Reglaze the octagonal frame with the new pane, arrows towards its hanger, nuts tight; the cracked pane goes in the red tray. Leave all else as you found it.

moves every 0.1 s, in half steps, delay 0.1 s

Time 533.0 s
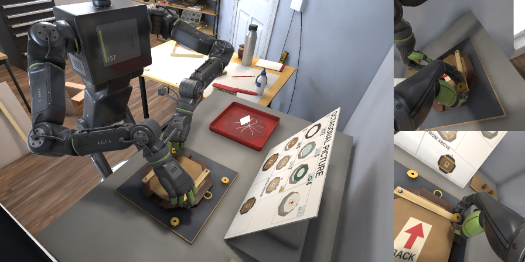C540 R492646348499600500582501443028t515525624i524569625m506568625r490540566l479539560e398612372 L484645397501600501534499594028t515475624i523432625m506432625r490460566l478461559e527590487

R500498502500418500500 L500498502500410500500
R498498502500410500500e514464481 L498498500500400500500
R498496500500406500500 L498498500500394500500
R500496500500404498500 L500498500500392498500
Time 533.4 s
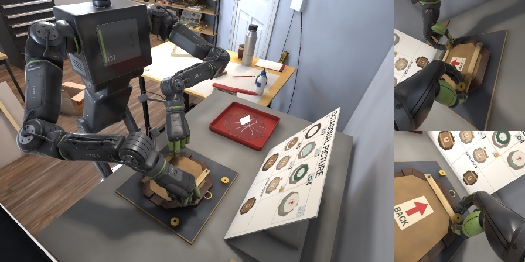C540 R492646349498600500600502500028t515525624i524569625m506568625r490540566l479539560e397606368 L484645397500600500470500595028t515475624i523432625m506432625r490460566l479461559e522597483

R502498504502410498500 L500498500500400498500
R500500502500418500500 L498500502500408498500e435524435
R500500504500426500500 L498502504502418498500
R499498506500452500500 L498502504502448498500
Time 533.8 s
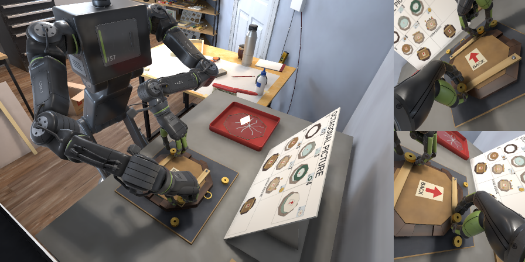C540 R492647348499600500579501561028t515525624i524568625m506568625r490540566l479539560e411599368 L483645397500600499413501550028t515475624i523432625m506432625r490460566l479461559e509605470

hold
L500498504
hold
Rt500505500i500495500m500495500 Lt500496500i500504500m500505500
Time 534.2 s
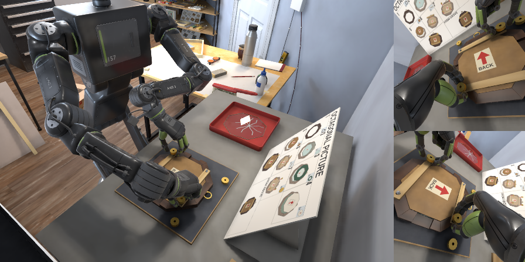C540 R492647348499600500564500577028t515525624i524568625m506568625r490540566l479539560e419594369 L483645397501600499404501529028t515475624i523432625m506432625r490460566l479461559e504607466

hold
Rt500505500i500495500m500495500 Li500504500m500505500
Rt500504500i500495500m500499500 Lt500497500i500504500m501500500
Rt500499500i500495500 Lt499497500i500504500
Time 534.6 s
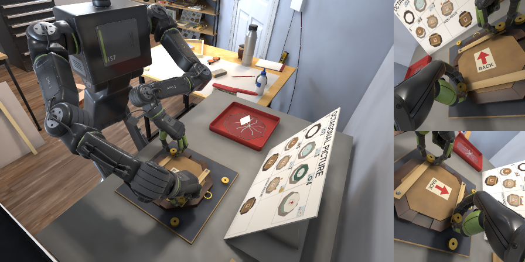C540 R492647348499600500565500576020t515529624i524564625m506565626r490540566l479539560e419594369 L483645397501600500404501529021t516471624i523436625m506435626r490460566l479461559e504607466

Rt500501500i500499500m500498500 Lt499496500i500504500
Rt501508498i499498499m500495498r500500499l500500499 Lt500498500i500501500m500504499
Rt501514496i499496498m500493497r500500497l500500497 Lt501493498i499503499m499507498r500500498l500500498
Ri499495498l501500497 Lt501488496i499506498m499509497r500500497
